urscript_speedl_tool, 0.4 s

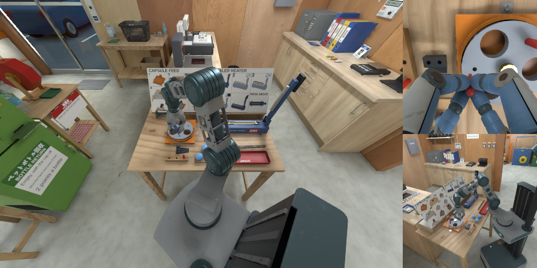R -146 625 558, 0 100 -1, 71 1 70, 8, tips 0 -13 157, 14 0 157, 0 14 157, -13 0 157. Base. Head -52 50. Camera 745, 0 77 64, 100 0 0

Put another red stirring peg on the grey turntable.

speedl(in_tool([0.012, 0.013, 0.025, 0.00, 0.00, 0.00]), a=5)
rq_move(255)
set_thumb([0.000, 0.000, 0.000])
set_index([0.000, 0.000, 0.000])
set_middle([0.000, 0.000, 0.000])
set_ring([0.000, 0.000, 0.000])
set_base([0.000, 0.000, 0.000])
set_head([0.00, 0.00])
